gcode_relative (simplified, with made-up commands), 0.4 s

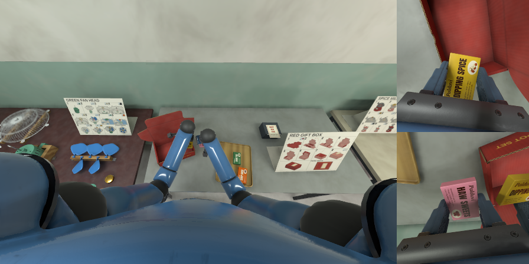R 517 4 158, 40 10 -91, -25 97 0, 54. L 491 122 151, 10 18 -98, 100 0 10, 54. Base. Camera 100 4 911, 54 4 -84, 7 -100 0

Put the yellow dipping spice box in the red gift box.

T1 G91 G1 X7.4 Y98.0 Z-13.4 A0.1 B-2.0 C6.8 S44.1
T2 G91 G1 X-1.9 Y94.7 Z-12.3 A1.1 B4.2 C-29.7 S44.1
